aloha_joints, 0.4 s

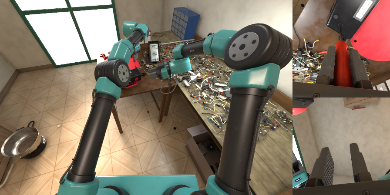R joints -7 39 89 59 57 -115, 642 -36 280, 8 92 -38, -100 9 0, 29. L joints -18 67 30 -20 82 -23, 845 78 281, 13 -3 -99, 67 74 6, 21. Camera 48 -1 739, 66 -1 -75, -1 -100 0
[-0.318, 1.168, 0.531, -0.347, 1.427, -0.403, 0.22, -0.119, 0.677, 1.550, 1.031, 0.992, -2.014, 0.31]

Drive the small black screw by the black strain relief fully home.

[-0.319, 1.174, 0.519, -0.343, 1.433, 0.429, 0.00, -0.119, 0.678, 1.549, 1.031, 0.992, -2.014, 0.31]
